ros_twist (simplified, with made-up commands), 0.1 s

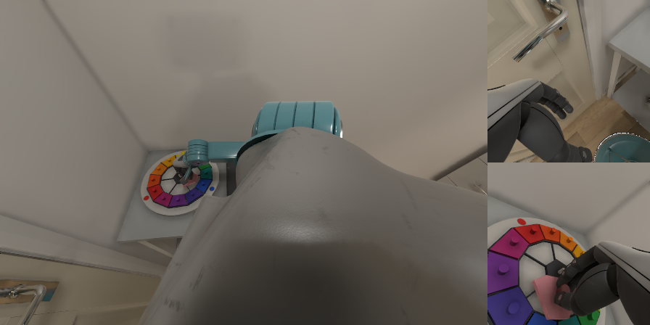R 392 -367 101, -1 -1 -100, 96 -27 -1, 5, tips 16 35 124, 24 55 125, 7 55 125. L 312 108 172, -37 -30 -88, -87 -22 44, 60, tips 15 -9 124, 21 -84 125, 4 -84 125. Base. Head -73 52. Camera 57 -72 672, 18 -59 -78, -96 -29 0

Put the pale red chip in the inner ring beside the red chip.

right_twist: {linear: {x: 0.185, y: 0.060, z: -0.007}, angular: {x: 0.01, y: 0.01, z: 1.29}}
right_gripper: {position: 0.000}
right_thumb: {thumb_x: 0.000, thumb_y: 0.000, thumb_z: 0.000}
right_index: {index_x: 0.000, index_y: 0.000, index_z: 0.000}
right_middle: {middle_x: 0.000, middle_y: 0.000, middle_z: 0.000}
left_twist: {linear: {x: 0.000, y: 0.000, z: 0.000}, angular: {x: 0.00, y: 0.00, z: 0.00}}
left_gripper: {position: 0.060}
left_thumb: {thumb_x: 0.000, thumb_y: 0.000, thumb_z: 0.000}
left_index: {index_x: 0.000, index_y: 0.000, index_z: 0.000}
left_middle: {middle_x: 0.000, middle_y: 0.000, middle_z: 0.000}
cmd_vel: {linear: {x: 0.000, y: 0.000}, angular: {z: 0.00}}
head: {pan: 0.00, tilt: 0.00}
